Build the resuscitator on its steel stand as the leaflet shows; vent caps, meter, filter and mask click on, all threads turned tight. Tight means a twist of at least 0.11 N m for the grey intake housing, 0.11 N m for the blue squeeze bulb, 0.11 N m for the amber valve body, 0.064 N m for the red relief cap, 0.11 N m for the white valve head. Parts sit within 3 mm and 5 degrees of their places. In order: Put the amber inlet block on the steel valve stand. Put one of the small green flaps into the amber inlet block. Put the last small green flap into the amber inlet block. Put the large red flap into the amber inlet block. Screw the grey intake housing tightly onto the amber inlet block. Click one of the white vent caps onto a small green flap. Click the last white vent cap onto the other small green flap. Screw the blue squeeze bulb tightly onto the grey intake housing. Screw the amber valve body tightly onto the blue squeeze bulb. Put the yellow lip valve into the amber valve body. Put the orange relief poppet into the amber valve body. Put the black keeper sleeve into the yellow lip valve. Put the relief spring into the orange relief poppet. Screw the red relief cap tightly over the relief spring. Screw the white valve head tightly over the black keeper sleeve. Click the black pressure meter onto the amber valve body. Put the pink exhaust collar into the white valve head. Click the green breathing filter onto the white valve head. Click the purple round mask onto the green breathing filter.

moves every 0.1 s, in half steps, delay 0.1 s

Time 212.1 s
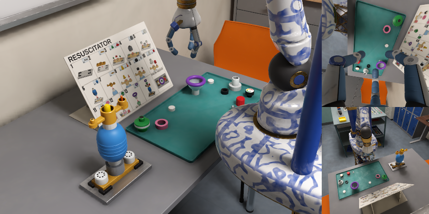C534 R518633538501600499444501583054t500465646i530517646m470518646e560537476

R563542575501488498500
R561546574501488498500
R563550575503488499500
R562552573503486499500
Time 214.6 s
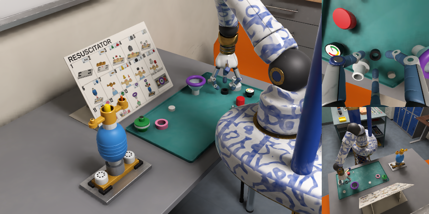C534 R560697587501600500421500561054t500465646i530517646m470518646e544574533

R501516498499498502500t500504500
R501518498t500504500i496498500m504498500
R501518498t500504500i496498500m503498500
R500514500t500504500i496498500m503498500
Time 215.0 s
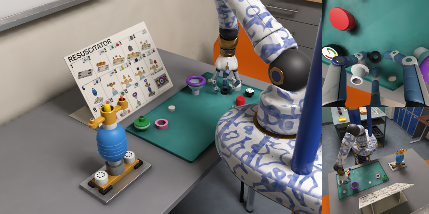C534 R560700586500600500420500560046t500469646i527515646m473516646e545575534

Rt500504500i496498500m503498500
Rt500504500i496498500m503498500
Rt500504500i496498500m503498500
Rt500504500i496498500m503498500
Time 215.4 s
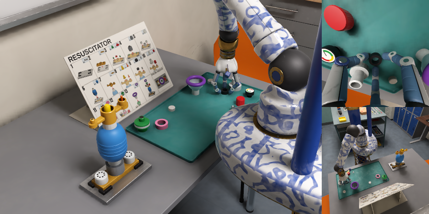C534 R560701586500600500420500560036t500474646i522513646m477514646e545576535

Rt500504500i496498500m503498500
Rt500504500i496498500m503498500
Rt500499500i500499500m501499500
Rt500506497i492495496m508495496
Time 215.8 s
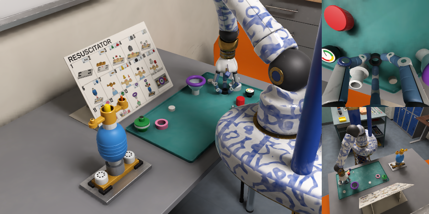C534 R560701586500600500420500560029t500478647i519511647m479512646e545576535

Rt500513494i483489490m517490491
R500492500t500519491i477486486m523487487
R500482500
R499464497i479488487
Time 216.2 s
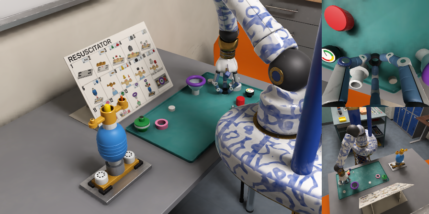C534 R560701586500600500420500560025t500479646i517510645m481510645e545576535

R498448496m522489488
R492428490
R486416481i479487487
R475408469e487442436
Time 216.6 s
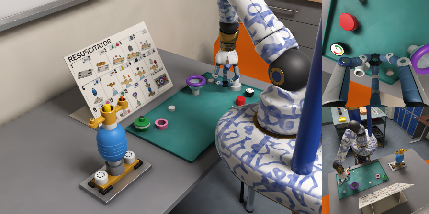C534 R559690585500600500420500560025t500480646i517510645m481510645e545569529

R465408459
R457412449498498499500
R454418443
R448422437
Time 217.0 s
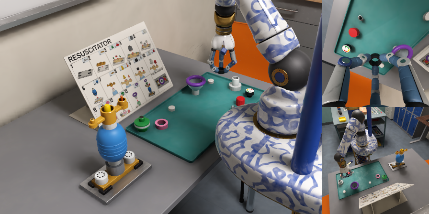C534 R552671577500600500420500560025t500480646i517510645m481510645e543556514

R443428433500498500500
R440436428
R438442427497498501500
R436444426
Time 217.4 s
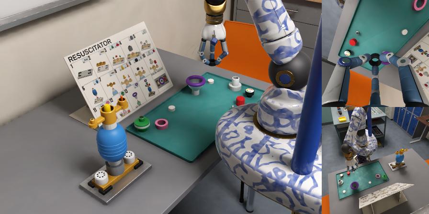C534 R540655563500600501419499559025t500480646i517510645m481510645e547545496

R436448426497498501500e531474436
R434452422
R432454421498498499500
R433458420
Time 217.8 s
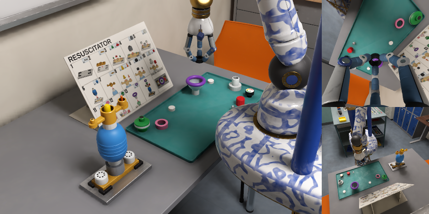C534 R527644547500600500418500558025t500480646i517510645m481510645e554539483

R433460420499498502500
R432464418499498502500
R433466420497498501500
R431468420
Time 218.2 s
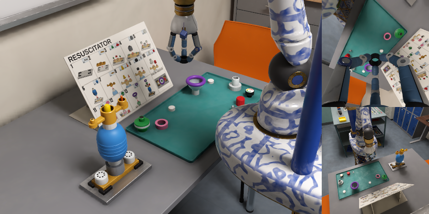C534 R512636530500600501418500557025t500480646i517510645m481510645e562536476

R430470417
R431474416499498502500
R430476415
R430478417497498501500
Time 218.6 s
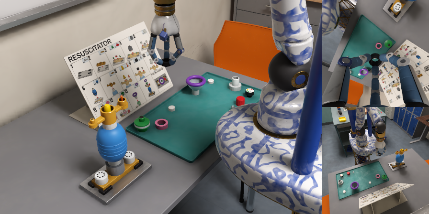C534 R497629513500600500417500556025t500480646i517510645m481510645e562536473

R429482416e462510470
R429484416500498500500
R428486413
R430492415499498502500
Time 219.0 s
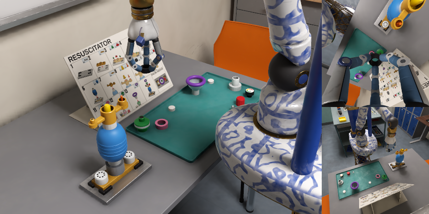C534 R482625495500600500416500555025t500480646i517510645m481510645e555538467

R431496416
R432502418499498502500
R437508425
R447518438499498502500
